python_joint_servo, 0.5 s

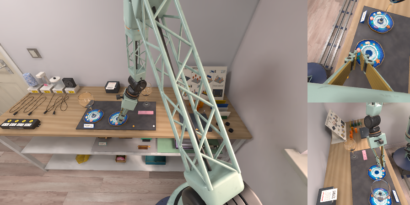R joints 3 43 123 79 26 32, 710 108 68, 15 42 -89, 94 -35 -1, 12. Torso joints 147. Base. Camera 54 172 784, 66 -34 -67, -46 -89 0
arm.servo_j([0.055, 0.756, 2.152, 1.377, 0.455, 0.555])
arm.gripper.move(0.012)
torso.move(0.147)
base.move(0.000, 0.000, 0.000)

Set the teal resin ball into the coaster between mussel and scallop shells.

arm.servo_j([0.050, 0.781, 2.150, 1.460, 0.455, 0.472])
arm.gripper.move(0.010)
